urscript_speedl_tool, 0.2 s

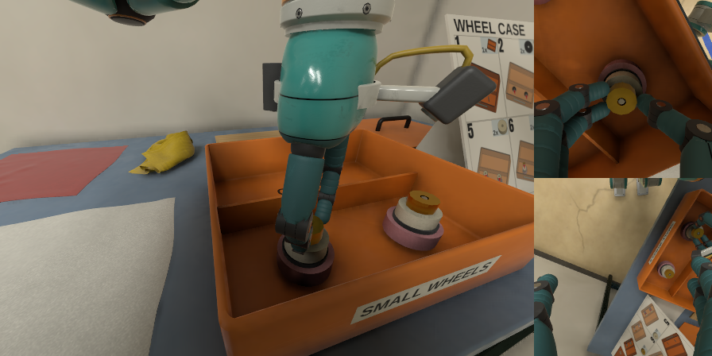R 189 -141 -18, 0 100 0, -71 0 71, 126, tips 0 -75 146, 12 74 147, -12 74 147. L 39 131 144, 1 100 1, -41 1 -91, 26, tips 0 22 146, 12 -21 147, -12 -20 147. Base. Head 45 30. Camera 201, 0 50 87, 100 0 0

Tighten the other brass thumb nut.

speedl(in_tool([0.000, 0.000, 0.000, 0.00, 0.00, 0.00]), a=5) # right
rq_move(0) # right
set_thumb([0.000, 0.000, 0.000]) # right
set_index([0.000, 0.000, 0.000]) # right
set_middle([0.000, 0.000, 0.000]) # right
speedl(in_tool([0.000, 0.000, 0.000, 0.00, 0.00, 0.00]), a=5) # left
rq_move(218) # left
set_thumb([0.000, -0.003, -0.004]) # left
set_index([0.000, 0.003, -0.003]) # left
set_middle([0.000, 0.011, 0.000]) # left
set_base([0.000, 0.000, 0.00])
set_head([0.00, 0.00])
